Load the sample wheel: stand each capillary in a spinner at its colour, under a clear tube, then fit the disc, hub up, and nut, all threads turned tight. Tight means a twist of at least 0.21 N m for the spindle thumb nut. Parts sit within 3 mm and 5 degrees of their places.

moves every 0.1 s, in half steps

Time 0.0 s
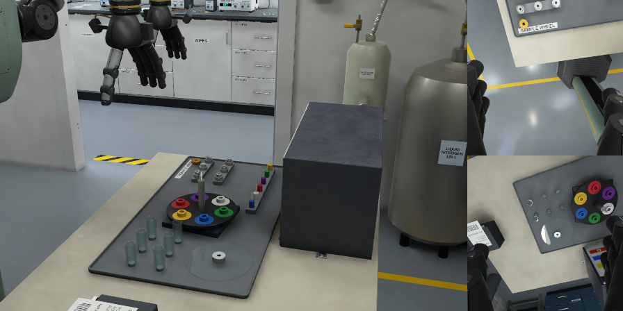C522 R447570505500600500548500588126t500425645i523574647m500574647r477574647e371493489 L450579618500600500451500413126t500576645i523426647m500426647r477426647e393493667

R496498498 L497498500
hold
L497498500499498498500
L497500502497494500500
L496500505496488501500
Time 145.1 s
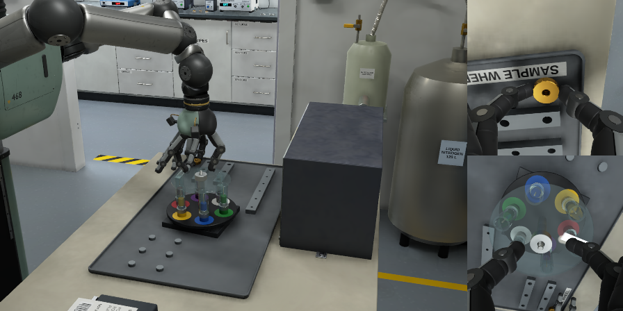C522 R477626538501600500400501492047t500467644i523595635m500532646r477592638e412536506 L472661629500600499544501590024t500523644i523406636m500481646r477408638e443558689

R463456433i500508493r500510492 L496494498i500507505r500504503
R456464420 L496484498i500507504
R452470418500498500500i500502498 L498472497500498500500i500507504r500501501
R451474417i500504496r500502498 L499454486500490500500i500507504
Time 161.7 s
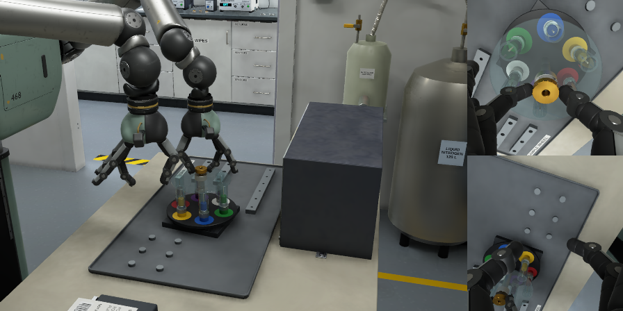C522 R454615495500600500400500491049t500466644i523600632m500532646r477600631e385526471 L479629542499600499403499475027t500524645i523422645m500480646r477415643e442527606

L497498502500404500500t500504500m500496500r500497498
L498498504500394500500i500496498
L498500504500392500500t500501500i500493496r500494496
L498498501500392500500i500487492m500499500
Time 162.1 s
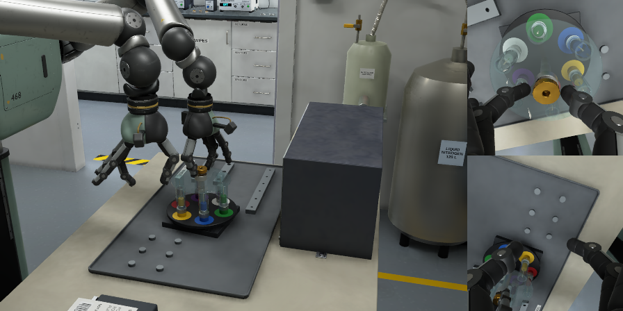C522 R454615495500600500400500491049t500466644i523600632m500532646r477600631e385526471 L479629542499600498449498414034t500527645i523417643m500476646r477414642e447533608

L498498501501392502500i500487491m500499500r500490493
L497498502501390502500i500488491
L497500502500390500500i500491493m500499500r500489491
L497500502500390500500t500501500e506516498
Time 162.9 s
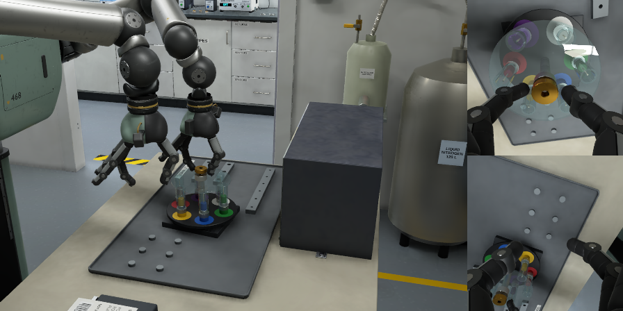C522 R454615495500600500400500491049t500466644i523600632m500532646r477600631e385526471 L479629542499600499590500457036t500528645i523397629m500475646r477398630e450539610

L498498501500390500500e499504493
L497498502500392500500e501506494
L498498504500390500500e499502496
L500498503500392500500e499504493
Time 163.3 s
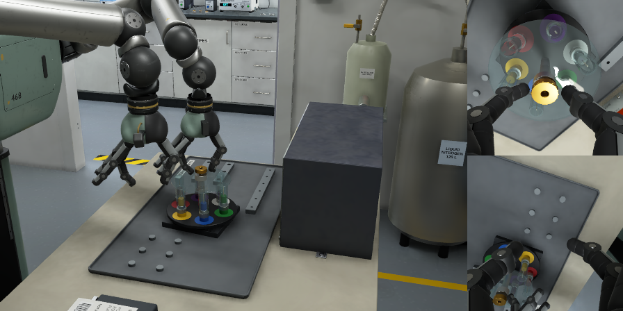C522 R454615495500600500400500491049t500466644i523600632m500532646r477600631e385526471 L479629542500600499593501538036t500528645i523397629m500475646r477398629e450539609

L498498504500390500500e501506492
L497500502500390500500e499502496
L497498502500390500500e501504494
L497498502500392500500e501506494
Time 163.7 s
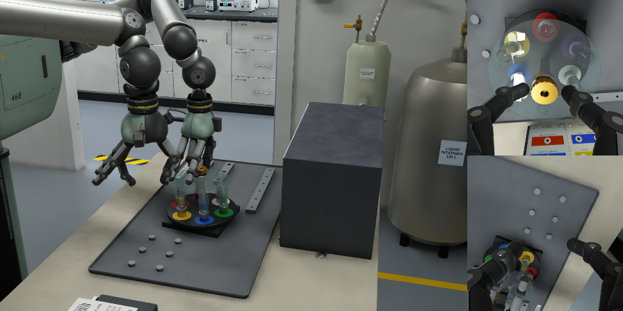C522 R454615495500600500400500491049t500466644i523600632m500532646r477600631e385526471 L479629542500600499533501594036t500528645i523397629m500475646r477397629e450539609

L500498503500392500500e498500494
L500500503500390500500e499504496
L498498501498390501500e502506499
L497498502498390501500e499502496
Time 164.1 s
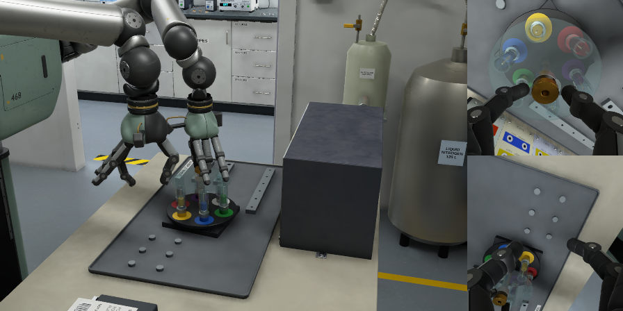C522 R454615495500600500400500491049t500466644i523600632m500532646r477600631e385526471 L479629542499600499453501588036t500528645i523397629m500475646r477397629e450539609

L498498504500392500500
L497498502500388500500e508520497
L497500502500398500500e506516498
L498498504500436500500
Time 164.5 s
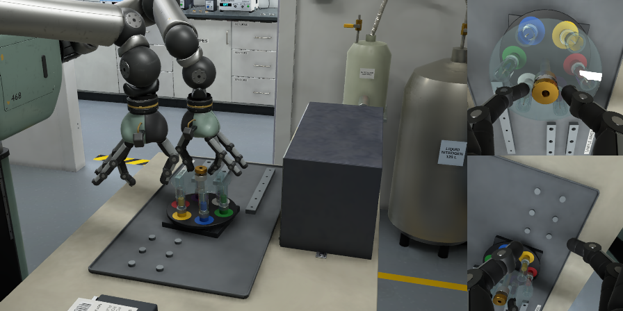C522 R454615495500600500400500491049t500466644i523600632m500532646r477600631e385526471 L479629542500600499403500526036t500528645i523397629m500475646r477397629e451541610

L498498504
hold
L498498501500500500500
hold
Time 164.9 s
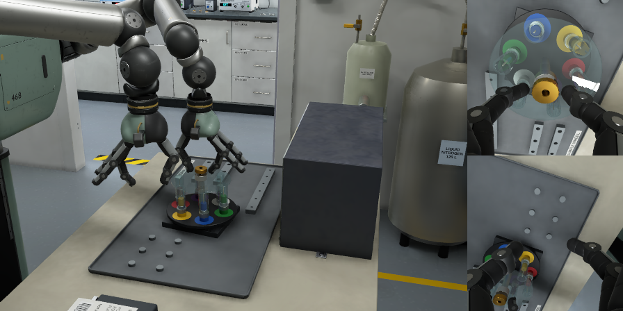C522 R454615495500600500400500491049t500466644i523600632m500532646r477600631e385526471 L479629542500600499401500517036t500528645i523397629m500475646r477397629e451542610

hold
L497500502500502500500t500498500m500501500
L497500502500506500500t500495500m500504500
L497500502500508500500
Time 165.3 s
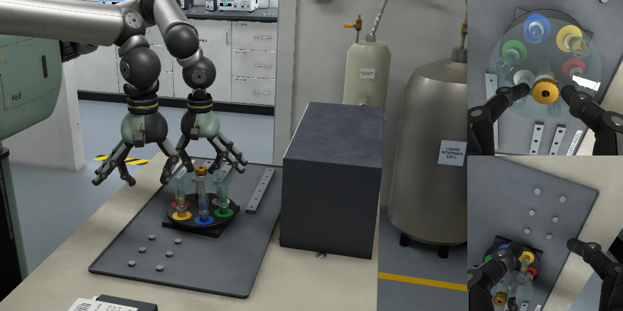C522 R454615495500600500400500491049t500466644i523600632m500532646r477600631e385526471 L479629542499600499402500519033t500526645i523397629m500476646r477397629e451542610

L497498502500510500500t500495500m500504500
L500498503500522500500t500495500m500504500
L500498503500542500500t500499500m500502500e494490495
L500498503499572498500t500495498i500502502m500508497r500503503
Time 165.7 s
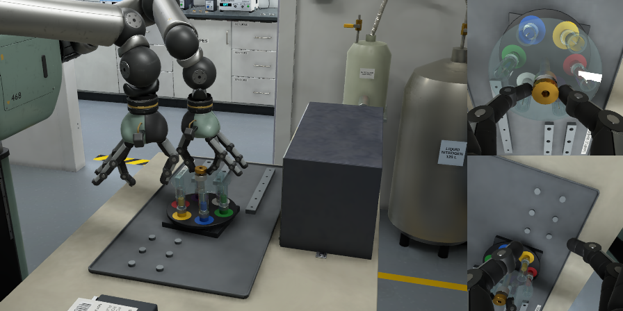C522 R454615495500600500400500491049t500466644i523600632m500532646r477600631e385526471 L479629542499600499407500537027t500523645i523397629m500478646r477397629e450540609

L497500502499594498500t500490496i500505505m500514495r500506505e488478491
L497500502500606500500t500488496i500508506m500516494r500506505
L500498503500610500500t500488496i500507506m500516494r500506505
L500498503500608500500i500506505m500516495r500506505e483476488
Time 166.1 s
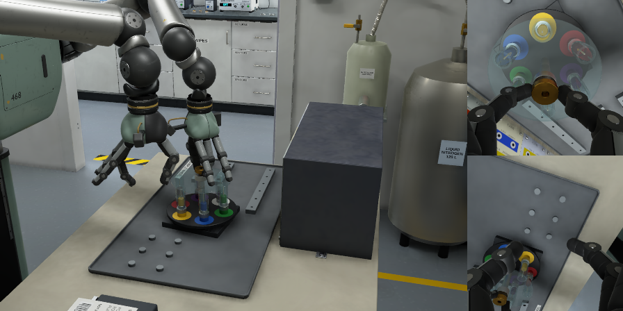C522 R454615495500600500400500491049t500466644i523600632m500532646r477600631e385526471 L479630542500600499460501592024t500522644i523404635m500480646r477403634e448535608

L498498504500606500500i500507505r500507505
L498498504500608500500r500507505
L500498503500610500500e495498496
L500498503498608501500t500490497i500504502m500517494r500505503e502506499
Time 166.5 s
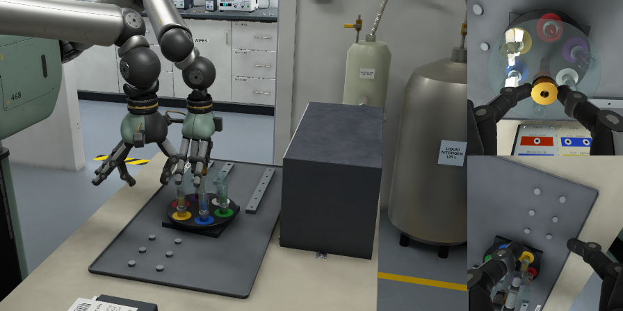C522 R454615495500600500400500491049t500466644i523600632m500532646r477600631e385526471 L479630542500600499541501591024t500521644i523411640m500480646r477411640e445531607

L498498504498608501500i500504502r500503502e500504497
L498498504499610498500i500505502e499502496
L498498504499608498500i500505502r500502501e501504494
L498498504500608500500i500505502r500501500e499502493
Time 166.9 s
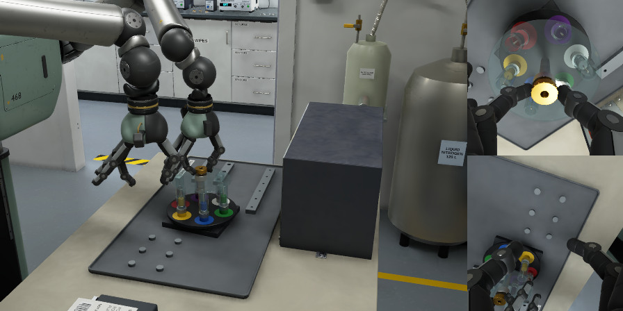C522 R454615495500600500400500491049t500466644i523600632m500532646r477600631e385526471 L479630542499600499595501531024t500521644i523417643m500480646r477414642e445530607

L498498504500608500500i500505502e499502493
L498498504499608498500r500502501e501504494
L498498504499610498500r500504502e503508498
L498498504499610498500e502508496
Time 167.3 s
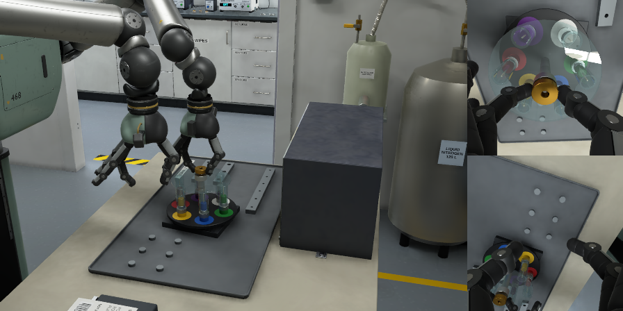C522 R454615495500600500400500491049t500466644i523600632m500532646r477600631e385526471 L479630542499600499587500450024t500521645i523422644m500480646r477416643e445530607

L500498503499606498500e499504496
L500498503500610500500r500503501e498502494
L498498504500610500500e501502494
L498498504499610498500t500489496m500516494r500503501e502504496
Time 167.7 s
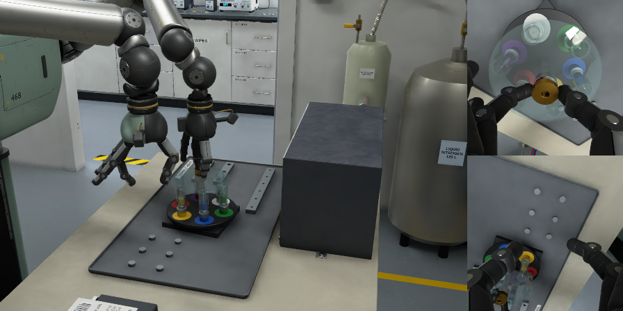C522 R454615495500600500400500491049t500466644i523600632m500532646r477600631e385526471 L479630542499600499523499403024t500522645i523422645m500480646r477420644e445530607

L500498503499608498500e499502496
L500498503500610500500e499504496
L500498503500612500500e502506496
L500498503499612498500e502506499
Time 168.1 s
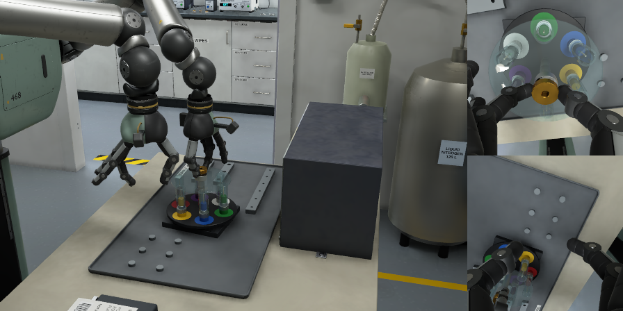C522 R454615495500600500400500490049t500466644i523600632m500532646r477600631e385526471 L479630542499600499443499418023t500522645i523422645m500480646r477422645e445530607

L498498504499608498500
L498498504500608500500
L500498503500600500500
L500498503500562500500
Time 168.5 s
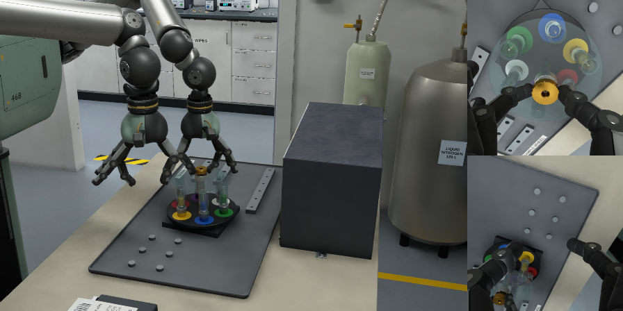C522 R454615495500600500400500491049t500466644i523600632m500532646r477600631e385526471 L479630542499600499401499484023t500522645i523422645m500481646r477422645e442527605

L498498504500522500500
hold
hold
Lt500494498m500508497
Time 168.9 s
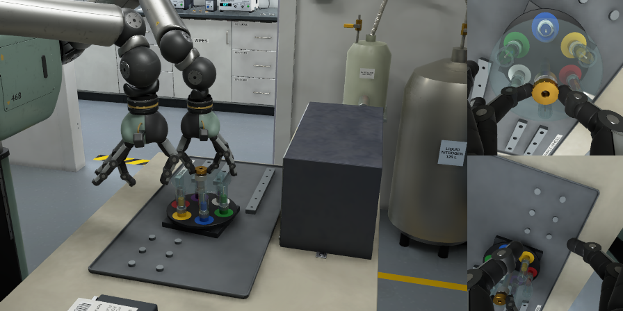C522 R454615495500600500400500491049t500466644i523600632m500532646r477600631e385526471 L479630542499600499400499494023t500522645i523422645m500481646r477422645e441526605

L500498503500496500500t500499500m500500501
L500498503500494500500t500501500m500499500
L498498504500490500500
L498498504498478501500t500501499m500500499
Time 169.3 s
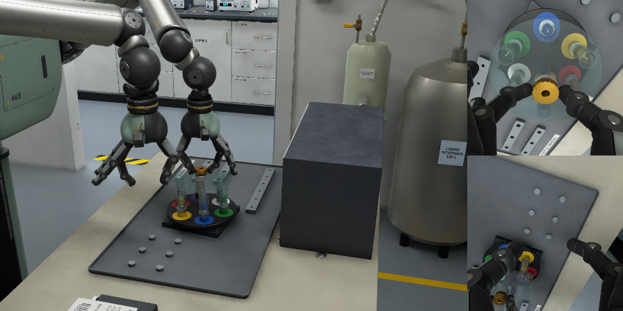C522 R454615495500600500400500491049t500466644i523600632m500532646r477600631e385526471 L479630542499600499401499489027t500524645i523422645m500479646r477422645e441527605

L500500503498460501500t500501500i500498499m500499500r500498499
L498500501500430500500t500503500m500497500
L497498502502404499500t500503500
L497498502500394500500i500497498r500497498
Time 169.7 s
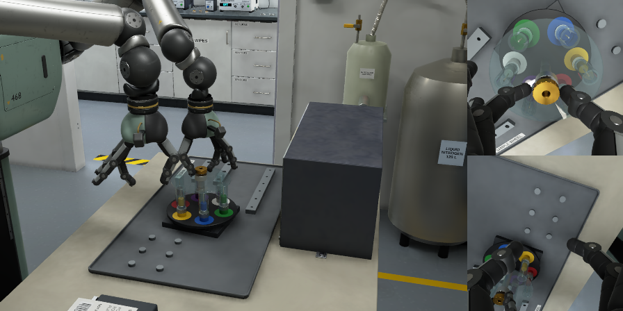C522 R454615495500600500400500491049t500466644i523600632m500532646r477600631e385526471 L479630542499600499418499442032t500526645i523421644m500476646r477420644e444530607

L498498501500392500500i500489494r500488494
L498498501500390500500i500487493m500499500r500483490
L497500502500390500500i500484490r500484490
L497500502500390500500i500490493m500499500r500489492
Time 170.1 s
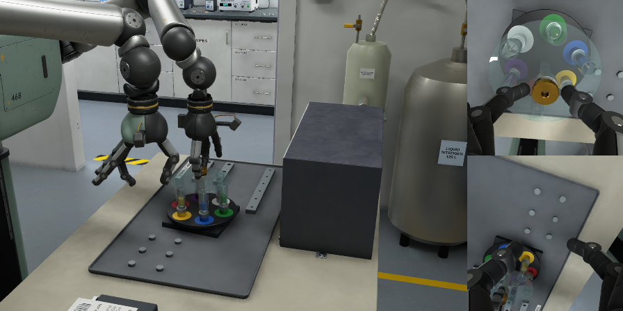C522 R454615495500600500400500491049t500466644i523600632m500532646r477600631e385526471 L479630542500600498487498401035t500528645i523407637m500475646r477405635e448536609

L497498502500390500500i500492494r500493494
L497498502501390502500i500494496e505514494
L500498503501390502500e497500490
L498498501500392500500i500498498r500497497e498502491
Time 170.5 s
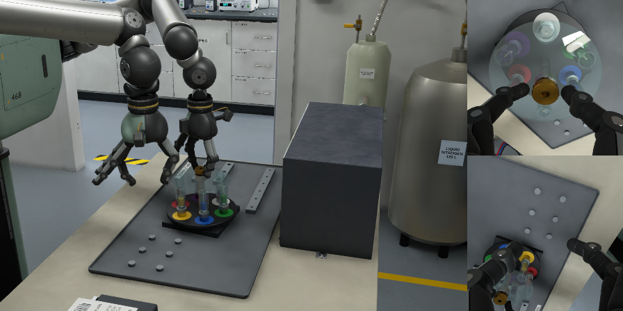C522 R454615495500600500400500491049t500466644i523600632m500532646r477600631e385526471 L479630542499600499565500424035t500528645i523398630m500475646r477400632e450539609

L497500502500390500500e501506494
L498498504500392500500e499502496
L500498503500392500500r500496496e499504493
L498498501500390500500e499504493
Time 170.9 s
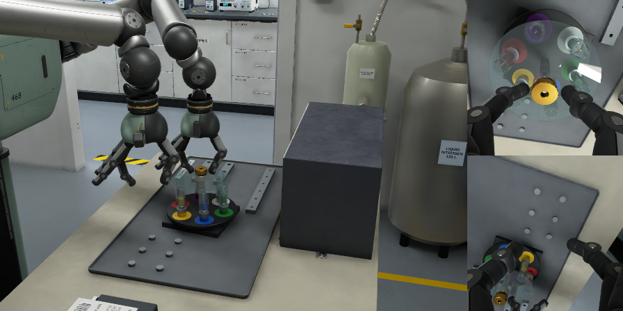C522 R454615495500600500400500491049t500466644i523600632m500532646r477600631e385526471 L479630542500600499600500497035t500528645i523398629m500475646r477400632e450539609

L497500502500390500500e498500494
L497500502500392500500e499504493
L498498504501390502500e499506493
L500498503501392502500e498502494
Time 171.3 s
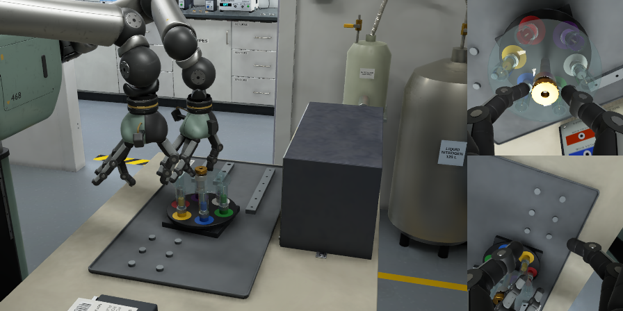C522 R454615495500600500400500491049t500466644i523600632m500532646r477600631e385526471 L479630542499600499568501573035t500528645i523398629m500475646r477400631e450539609

L498498501500392500500e499504496
L497498502500390500500e500504497
L498498504500392500500e499502496
L498498504500390500500e500504497
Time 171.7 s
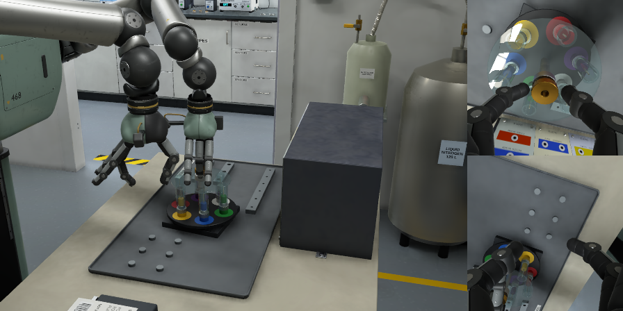C522 R454615495500600500400500491049t500466644i523600632m500532646r477600631e385526471 L479630542499600499493501600035t500528645i523398629m500475646r477400631e450539609

L497498502500390500500e500506497
L497498502500390500500e499502496
L498498501500390500500e502508496
L498498501500392500500
